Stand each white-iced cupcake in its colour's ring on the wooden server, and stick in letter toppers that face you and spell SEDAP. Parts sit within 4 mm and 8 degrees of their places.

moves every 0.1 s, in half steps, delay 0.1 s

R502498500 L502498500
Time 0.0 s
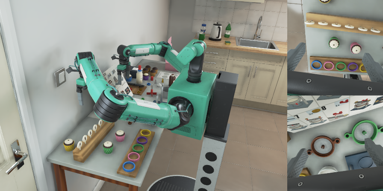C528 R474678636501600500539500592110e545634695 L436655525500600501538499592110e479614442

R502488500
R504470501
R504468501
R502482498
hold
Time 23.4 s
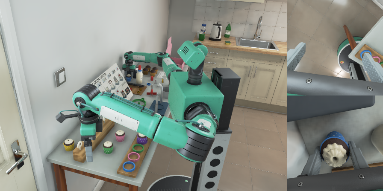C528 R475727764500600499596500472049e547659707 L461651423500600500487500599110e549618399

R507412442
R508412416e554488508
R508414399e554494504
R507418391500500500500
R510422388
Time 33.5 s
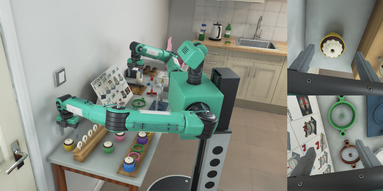C528 R493677655500600499596500472077e560656709 L407714521500600500596500472077e482645467

hold
R503498497
R503498495
hold
L503496497
hold
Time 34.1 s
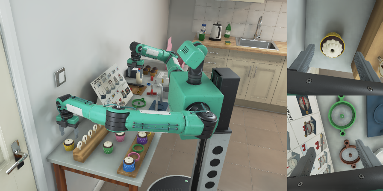C528 R493677655500600500596500472077e560656709 L407714521500600500596500472077e482645467

hold
L496504491
L489514483
L491540486
L497562493
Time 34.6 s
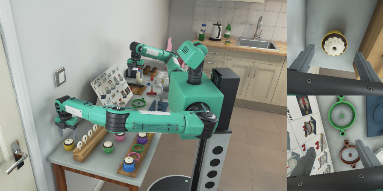C528 R493677655500600499596500472077e560656709 L405716519500600500596500472077e482646467

L502564498
L502546498
L504526499
L504512499
hold
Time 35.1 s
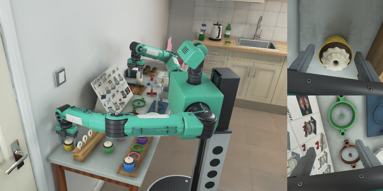C528 R493677655500600499596500472077e560656709 L405729519500600500596500472077e481654467

hold
L502498498502500500470
hold
L502498498500500500500
L502498498e497498512
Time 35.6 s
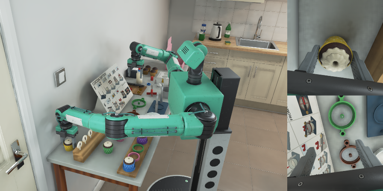C528 R493677655500600499596500472077e560656709 L405729519500600500596500472056e481655467

Le498498510
hold
hold
hold
L502464498
